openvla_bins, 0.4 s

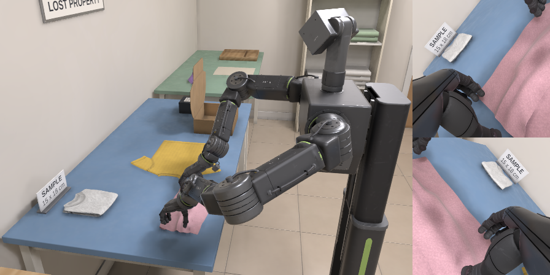R -54 202 1399, 1 91 42, -100 1 -2, 53, tips 13 7 104, 18 73 105, 4 72 105, -10 72 102, -23 74 91. L -102 288 1216, 1 91 42, 86 21 -46, 53, tips 13 -6 104, 17 -72 105, 4 -72 105, -10 -72 103, -23 -72 92. Base. Camera 821, -1 -91 -42

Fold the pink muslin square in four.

115 120 129 127 84 107 153 128 128 128 128 128 128 127 129 128 128 126 128 128 128 128 135 118 133 128 165 146 153 128 128 128 128 129 128 128 128 128 128 130 128 128 128 128 128 128 128
